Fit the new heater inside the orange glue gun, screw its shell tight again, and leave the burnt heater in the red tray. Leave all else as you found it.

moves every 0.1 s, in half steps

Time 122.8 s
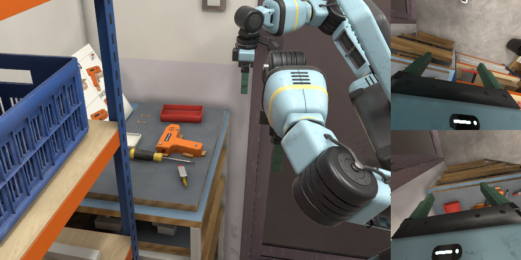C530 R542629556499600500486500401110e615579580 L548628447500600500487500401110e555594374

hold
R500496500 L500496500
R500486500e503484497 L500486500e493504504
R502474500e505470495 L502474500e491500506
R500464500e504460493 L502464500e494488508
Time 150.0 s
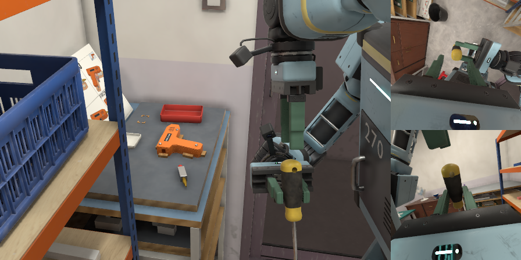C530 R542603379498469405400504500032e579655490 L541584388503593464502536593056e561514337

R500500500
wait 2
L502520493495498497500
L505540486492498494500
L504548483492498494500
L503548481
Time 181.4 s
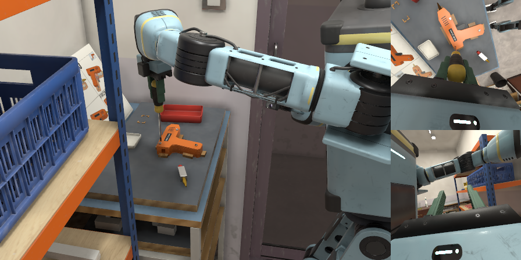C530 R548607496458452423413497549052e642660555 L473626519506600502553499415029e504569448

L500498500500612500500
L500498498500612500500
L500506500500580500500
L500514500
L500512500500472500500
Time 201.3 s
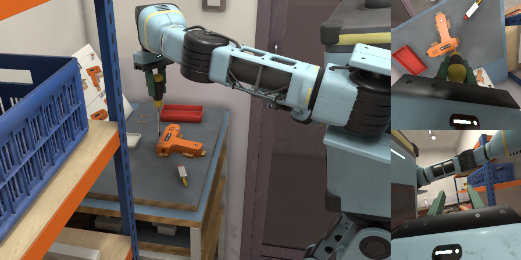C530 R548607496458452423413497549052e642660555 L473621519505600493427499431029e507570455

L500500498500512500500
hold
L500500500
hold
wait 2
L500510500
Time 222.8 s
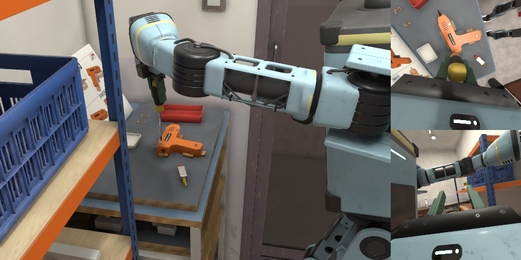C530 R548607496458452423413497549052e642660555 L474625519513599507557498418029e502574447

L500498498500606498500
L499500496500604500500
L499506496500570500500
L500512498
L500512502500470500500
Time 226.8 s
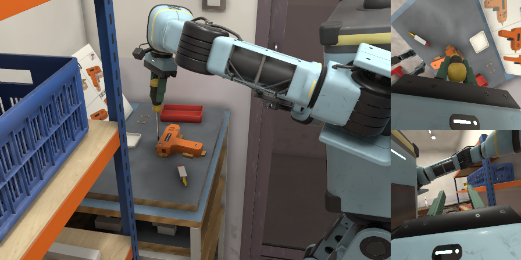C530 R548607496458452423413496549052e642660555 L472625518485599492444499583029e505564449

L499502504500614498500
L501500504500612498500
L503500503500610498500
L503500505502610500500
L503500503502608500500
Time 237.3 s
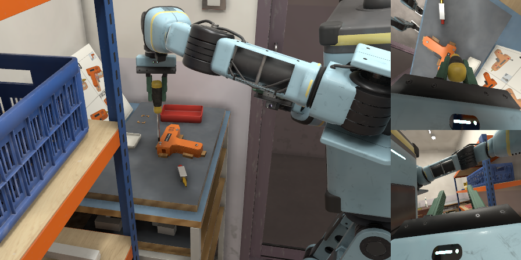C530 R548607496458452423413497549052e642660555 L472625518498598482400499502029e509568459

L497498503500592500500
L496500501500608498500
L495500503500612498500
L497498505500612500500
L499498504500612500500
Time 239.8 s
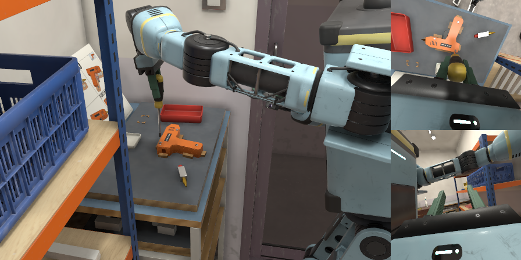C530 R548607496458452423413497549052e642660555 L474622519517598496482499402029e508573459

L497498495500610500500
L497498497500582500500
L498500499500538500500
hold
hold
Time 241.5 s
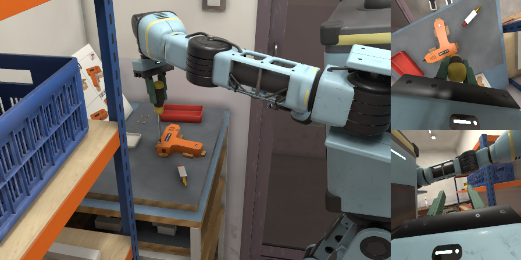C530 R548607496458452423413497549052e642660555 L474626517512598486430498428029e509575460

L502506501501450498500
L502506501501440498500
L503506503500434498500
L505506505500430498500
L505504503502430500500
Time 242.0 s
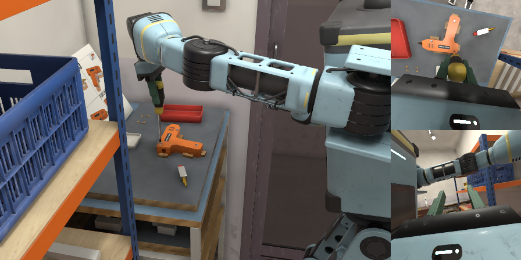C530 R548607496458452423413497549052e642660555 L474626518517598494479498402029e506575457

L505504503502430500500e486498466
L503504505501426498500
L501504506501426498500
L499504506502426500500
L499504504502422500500
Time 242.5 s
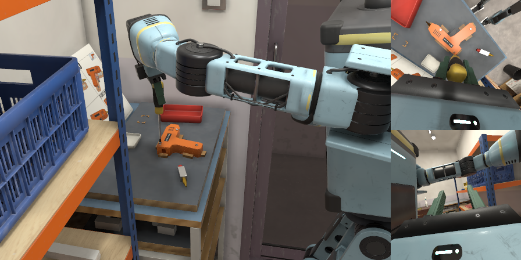C530 R548607496458452423413497549052e642660555 L474626518517598506540499408032e503575449

L497504505502420500500
L497504505502410500500
L495504505502398500500
L495504503500392500500
L494502501500392500500e493482473
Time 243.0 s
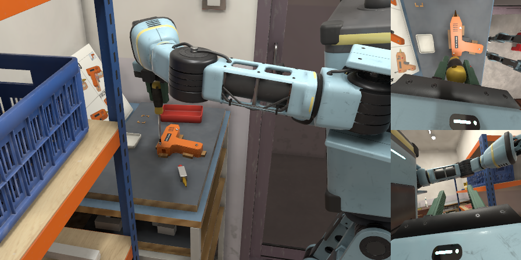C530 R548607496458452423413497549052e642660555 L474627520507598517594500467034e500574440

L494502499500392500500
L495502497500392498500
L497502497500392498500
L497502497500394498500
L500502498499394496500
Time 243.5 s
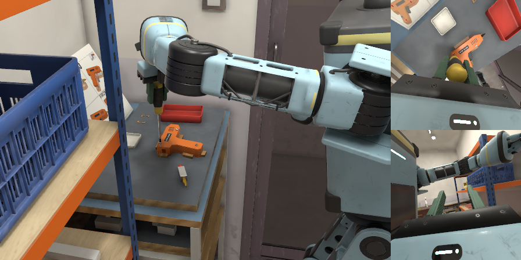C530 R548607496458452423413496549052e642660555 L472627519488598516580500559033e500569437

L501502498499392496500
L501502498501388496500
L503500497503386495500
L506500499503382495500e516490541
L506500499503380497500
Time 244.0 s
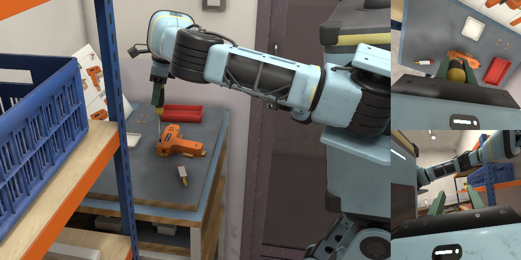C530 R548607496458452423413497549052e642660555 L471627518480598500502500600030e503566446

L506500501505378497500
L506500501506378499500
L506500499504378499500
L504498499502380501500
L506498499500386502500
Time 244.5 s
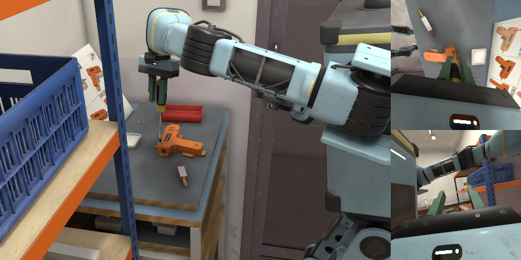C530 R548607496458452423413497549052e642660555 L472627517491598483411499546022e508568457

L504498499500426500500
L502500500500472500500
hold
hold
L500500498500500500540
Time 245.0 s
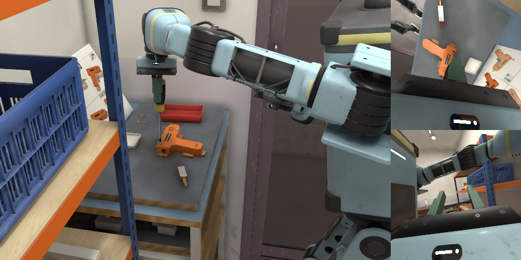C530 R548607496458452423413496549052e642660555 L473627517499598481400499502000e509569459

L501498496500500500540
L501498496500500500540
L500500498500500500539
hold
hold
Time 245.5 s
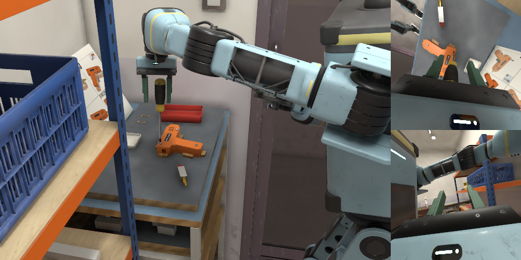C530 R548607496458452423413497549052e642660555 L473626516499598481400499502055e508568458

hold
L500500502
L500500508
L502502516
L501504522
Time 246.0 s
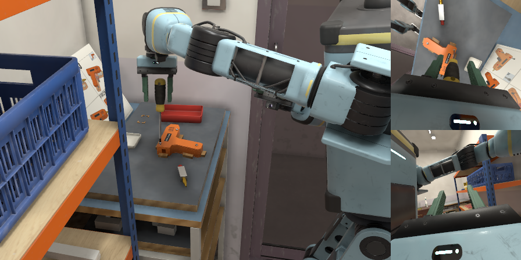C530 R548607496458452423413497549052e642660555 L473627519499598481400499502058e510569461

L501502522
L501502520
L501502520
L501502520
L500502518
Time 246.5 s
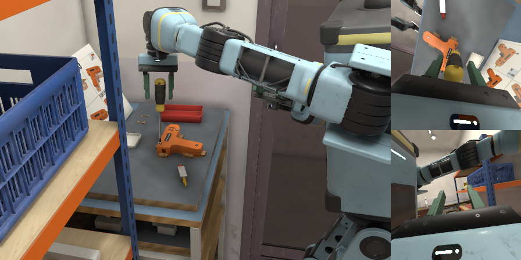C530 R548607496458452423413497549052e642660555 L473627524499598481400499502058e515572470

L500502510
hold
hold
hold
hold
hold
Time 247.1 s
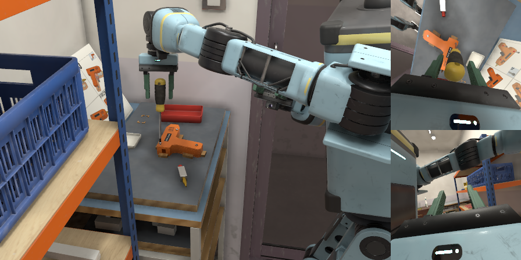C530 R548607496458452423413497549052e642660555 L473627525499598481400499502058e517573472

L503498497502500500517
L507496494
L505496495502500500500
L503498497502502500500
L500500500501518498500
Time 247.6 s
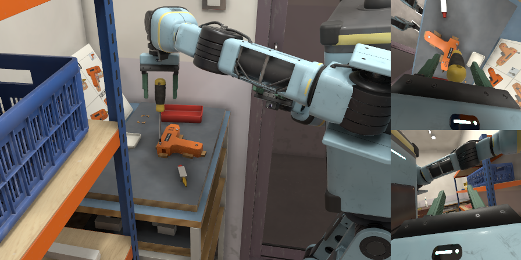C530 R548607496458452423413497549052e642660555 L474627524499598482400499503075e514571468

L500500502501534494500
L500500500498548490500
L500500500498556490500
L500500500500558490500
L500500500499560488500
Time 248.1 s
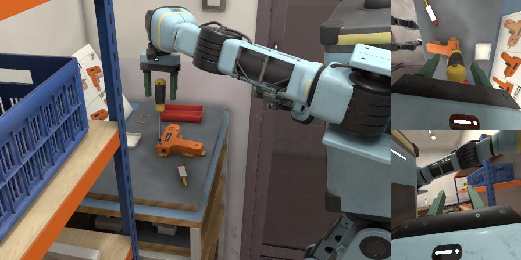C530 R548607496458452423413497549052e642660555 L474627524498598482412507547075e514571467

L500500500499560488500
L500500500500560490500
L500500500500560490500
L500500500499558488500
L500500500497558488500
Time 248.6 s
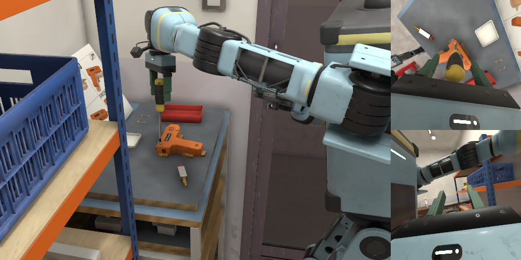C530 R548607496458452423413497549052e642660555 L474627524499598483447514584075e514571468

L500500500498560490500
L500502500500560490500
L500500500500556490500
L500500500500546492500
L500500500499532494500
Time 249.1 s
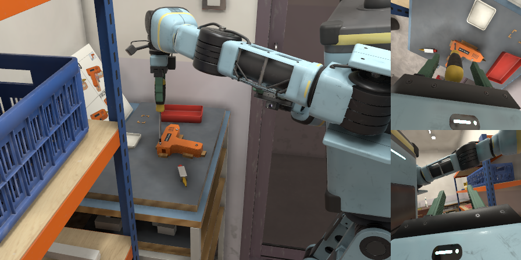C530 R548607496458452423413497549052e642660555 L474627524498598482504518598075e514572467

L500500500499516496500
L500500500500506498485
L500500500500500500500
hold
hold
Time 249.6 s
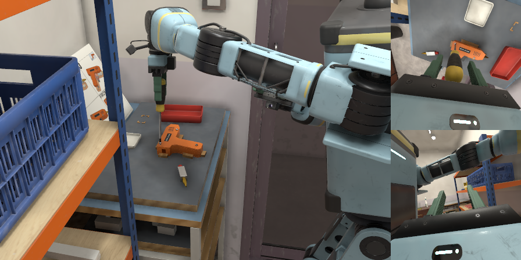C530 R548607496458452423413497549052e642660555 L474627524498598482511518598060e514572468

hold
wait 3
L501502496499500502490
L504502493499500504484
L502500493499500502500
hold
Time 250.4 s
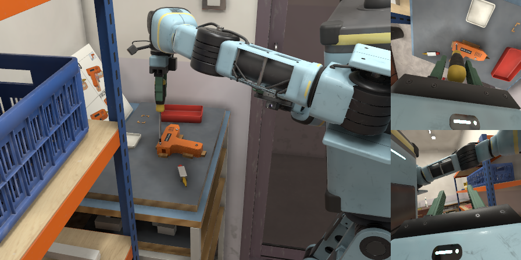C530 R548607496458452423413497549052e642660555 L475627523497598481510519598044e512571465

hold
hold
L500500500500500500496
hold
L500500500500500500460
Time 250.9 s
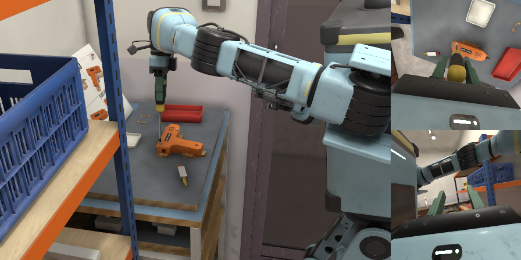C530 R548607496458452423413497549052e642660555 L475627523497598481511519598033e513571466

hold
hold
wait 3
L500494502
L500488502502500500500
L499486494506500499500
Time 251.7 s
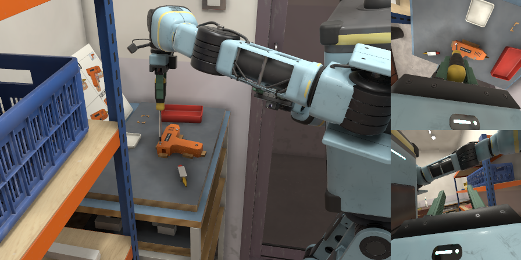C530 R548607496458452423413497549052e642660555 L475626523497598481511519598029e513570466

L498488484512500499500
L497490478516500498500
L498492476517500496500
L499492478517500496500
L500492482516500498500
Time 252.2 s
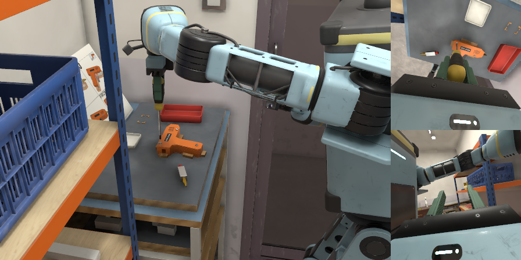C530 R548607496458452423413497549052e642660555 L474623517499600497511503599029e504568449

L500496490
L499498496
hold
hold
hold
hold
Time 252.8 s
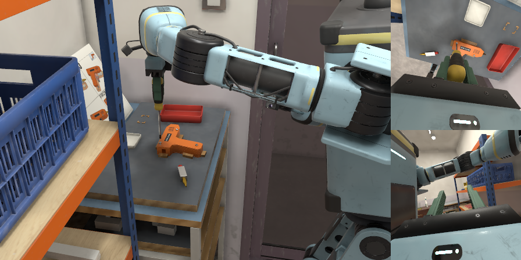C530 R548607496458452423413497549052e642660555 L474622517499600499511501599029e503567446

hold
hold
L502494500500506500500
L502488500500520500500
L500486498500556500500
L498488499500594498500
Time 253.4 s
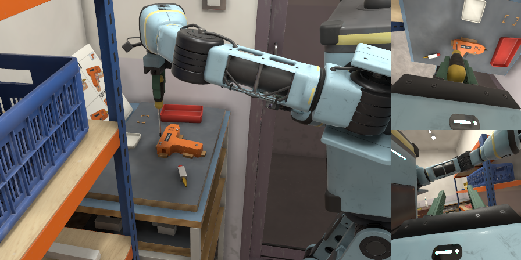C530 R548607496458452423413497549052e642660555 L474620516499600500531501595029e503567445

L499492502500610498500
L503494512500612500500
L507496521500616500500
L512498530500614498500
L516500539500614498500
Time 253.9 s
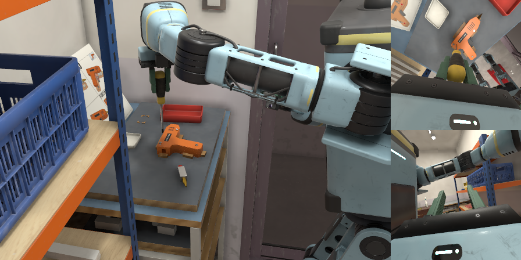C530 R548607496458452423413497549052e642660555 L475619519499600500596501529029e504568449

L517502545500614500500
L518502547500612500500
L520502547500610500500
L519502545502610500500
L519504543500610500500
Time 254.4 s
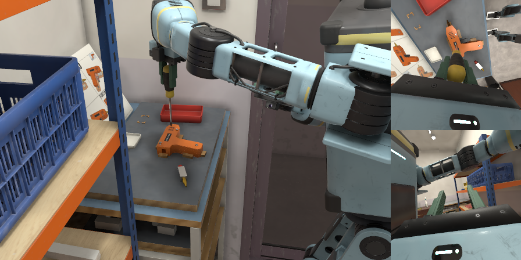C530 R548607496458452423413497549052e642660555 L480620532500600501571501430029e510570462

L517504537500610500500
L516504533500610498500
L512504524500610498500
L510506514500612500500
L506508507500614500500
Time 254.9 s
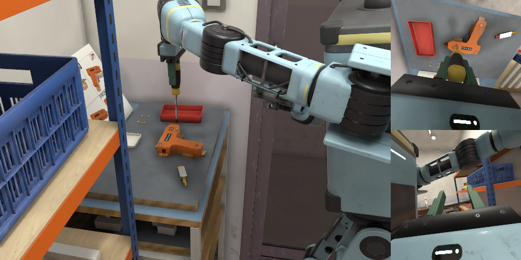C530 R548607497458452423413497549052e642660555 L484621541501600500465501406029e517572471

L505510503500614500500
L502508501500582500500
L500502500500534500500
hold
hold
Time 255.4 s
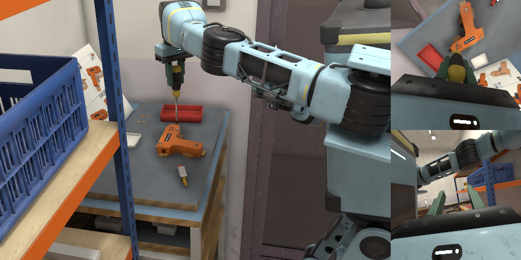C530 R548607496458452423413497549052e642660555 L485623541501600500419501441029e517573472

L500500500500500500500
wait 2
L500512500
L501524498
L500524498
L500514500
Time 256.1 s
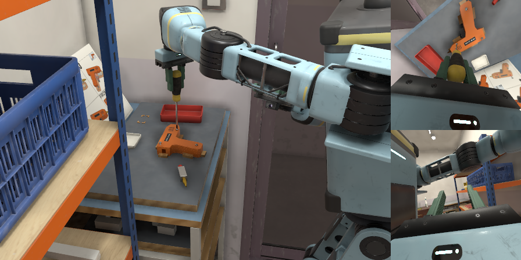C530 R548607496458452423413497549052e642660555 L485627541501600500419501441029e516575471

L500510500
L500510502
L500510500500490498500
L498510500500476498500
L498510500500460498500
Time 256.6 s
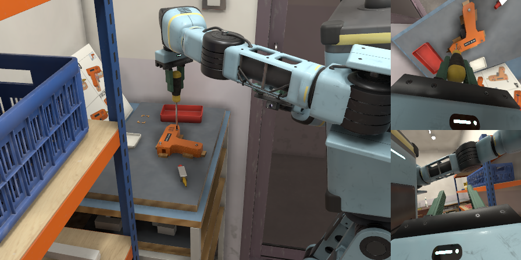C530 R548607496458452423413497549052e642660555 L484627541501600500424501435029e517575472

L498510500500448500500
L498510500500440500500
L498510499500434500500
L498510499500430500500
L498510499500430500500
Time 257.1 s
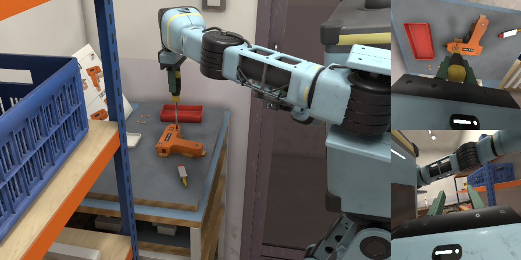C530 R548607496458452423413497549052e642660555 L484627541501600500472500404029e517575471

L497510497500430500500
L497508497500430500500
L499508496500430500500
L499508496500430500500
L499508496500430500500
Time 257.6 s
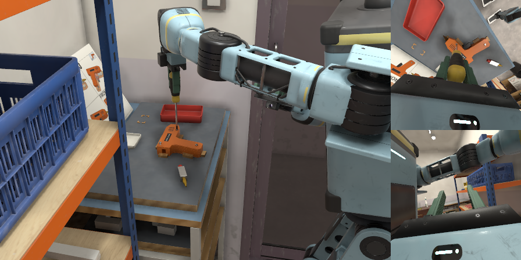C530 R548607496458452423413497549052e642660555 L484627540501600501542501409029e515575469

L499508496500428500500
L501508496500418500500
L501508496500404500500
L503508495500394500500
L503508495498390500500e497494495
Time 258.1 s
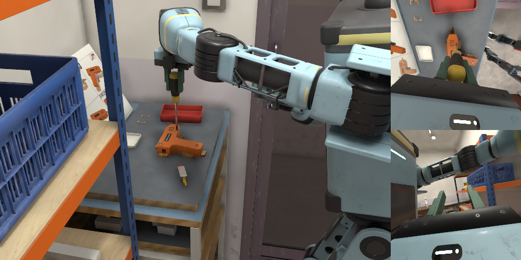C530 R548607496458452423413497549052e642660555 L484627539499600502596501473029e513574467

L503508497498388500500
L503508497500388500500
L505508497500386500500
L504508499500388500500
L504508501498386499500
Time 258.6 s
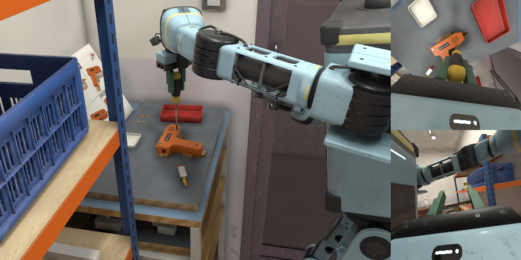C530 R548607496458452423413497549052e642660555 L485627539498600501578500562029e513573466

L504508501498382499500
L504508501500382500500
L504508501500384500500
L503508503500382500500
L503508505498380499500
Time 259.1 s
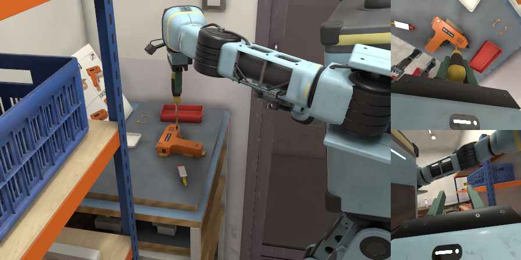C530 R548607496458452423413496549052e642660555 L486627540499600500469500595029e514572467

L501508506498382499500
L501508504500382498500
L499508502500382500500
L499508502500384500500
L499508502500418498500
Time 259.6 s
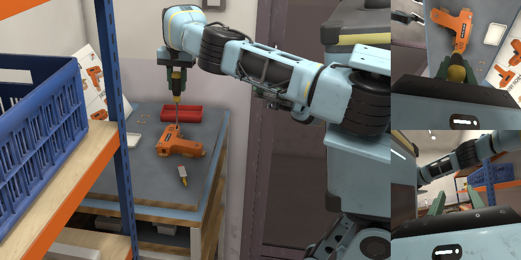C530 R548607496458452423413496549052e642660555 L486627541500600499402500518029e516572470

L499508502500464498500
L500508500
hold
hold
hold
hold
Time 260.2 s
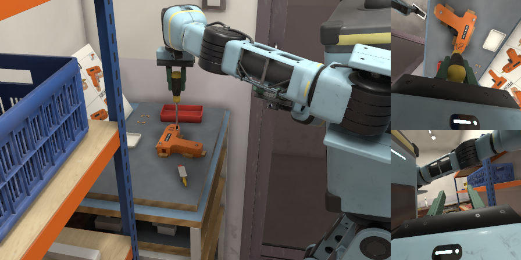C530 R548607496458452423413496549052e642660555 L485627541500600499401500510029e517572471

L502498500500506500500
L502490500500520500500
L501488498500556498500
L503494495500592498500
L503500495500610500500
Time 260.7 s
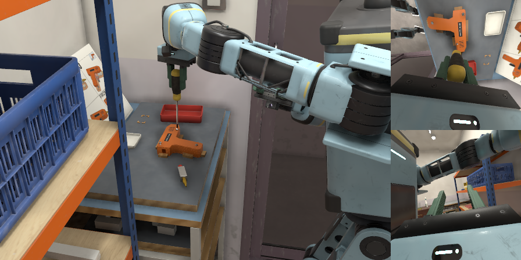C530 R548607496458452423413496549052e642660555 L486625540500600499413500549029e516571470

L501502496500614500500
L501502496500612498500
L501502494500612498500
L499500494500612500500
L497500497500614500500
